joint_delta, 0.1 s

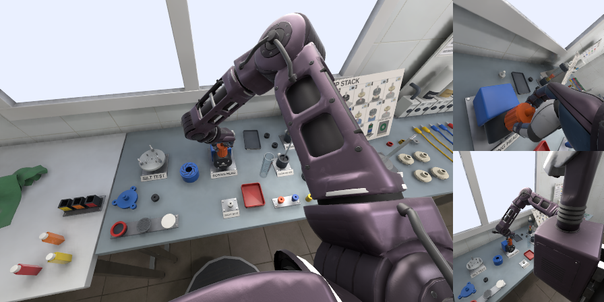R joints 110 12 -142 99 84 -73 151, 503 -133 134, 0 0 -100, 38 -93 0, 31, tips 17 17 104, 18 62 105, 4 59 105, -8 35 48, -18 35 43. Torso joints 763. Base. Head -18 52. Camera 122 -26 617, 59 -19 -79, -31 -95 0

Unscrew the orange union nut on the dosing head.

R507508495524458517483485t494538484i499478493m501483493r499501499l500500500 B500500500 E500500
